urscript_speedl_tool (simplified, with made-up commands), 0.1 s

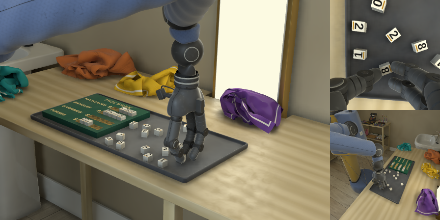R 61 593 1246, 0 100 0, 63 0 78, 13, tips 0 -17 176, 15 19 178, -15 17 177. Base. Camera 629, 1 36 93, 100 -2 0

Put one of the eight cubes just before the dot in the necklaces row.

speedl(in_tool([0.026, 0.011, -0.065, 0.01, 0.01, -0.22]), a=5)
rq_move(236)
set_thumb([0.000, 0.000, 0.000])
set_index([0.000, 0.000, 0.000])
set_middle([0.000, 0.000, 0.000])
set_base([0.000, 0.000, 0.00])
